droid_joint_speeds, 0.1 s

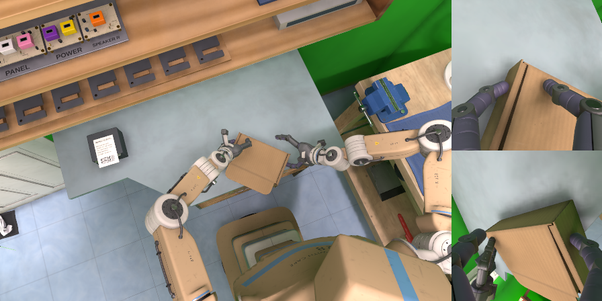R joints 85 37 -122 111 -18 -30 -52, 434 -123 967, 46 44 -77, -81 -14 -57, 107, tips 0 -60 146, 0 63 146. L joints 83 11 -126 72 -11 -4 -129, 528 19 947, 39 -55 -74, -33 -83 44, 42, tips 0 29 146, 0 -30 146. Torso joints 631. Base. Camera 239 185 2087, 23 -9 -97, -32 -95 1

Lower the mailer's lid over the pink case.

[0.07, -0.10, 0.00, -0.51, 0.02, 0.80, -0.40, 0.28, 0.000, 0.000, 0.000, 0.000, -0.019, 0.006, 0.00, 0.19, 0.09, 0.41, -0.11, -0.59, 0.33, 0.78, 0.000, 0.000, 0.000, 0.000, 0.000, 0.000, 0.000, 0.000, 0.000, 0.00]
